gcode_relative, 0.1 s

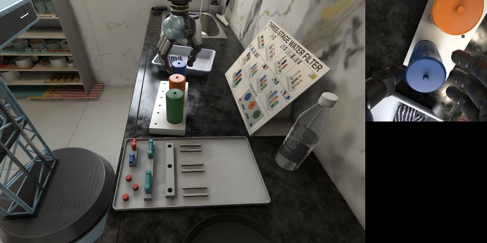R 687 95 149, 0 -1 -100, -98 -21 0, 68, tips 0 -47 176, 30 44 178, 0 45 179, -30 44 178. Base. Camera 618 -618 516, 9 72 -69, 99 -10 3

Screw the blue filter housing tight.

G91 G1 X0.0 Y0.0 Z0.0 A0.0 B0.0 C0.0 S67.8
